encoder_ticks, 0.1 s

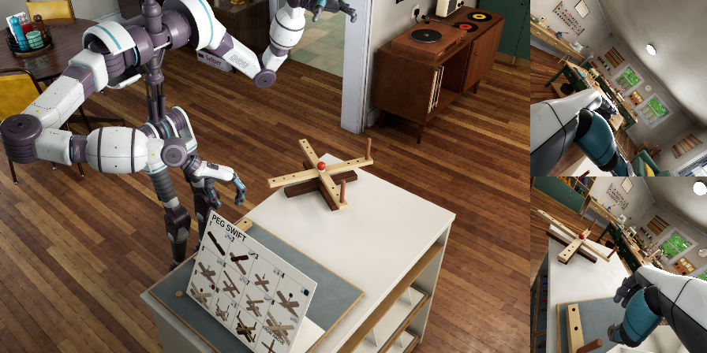R joints 94 69 -98 118 62 -36 14, 635 -247 205, 21 -2 -98, 70 70 14, 44, tips 21 25 153, 34 90 154, 9 90 155. L joints 17 38 47 131 68 -71 79, 518 488 561, 68 -72 -12, -73 -68 -2, 119, tips 21 13 152, 30 -130 154, 6 -130 154. Torso joints 554. Base. Camera 1613 -1043 1329, -54 55 -64, 74 67 -6
3120,2838,931,3395,2757,1642,2208,44,21,25,153,34,90,154,9,90,155,2239,2482,2583,3538,2825,1242,2944,119,21,13,152,30,-130,154,6,-130,154,554,0,0,2048

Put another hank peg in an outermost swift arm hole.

3126,2840,911,3345,2926,1604,2090,44,21,25,153,34,90,154,9,91,155,2240,2483,2583,3537,2825,1242,2944,119,21,13,152,30,-130,154,6,-130,154,554,0,0,2048
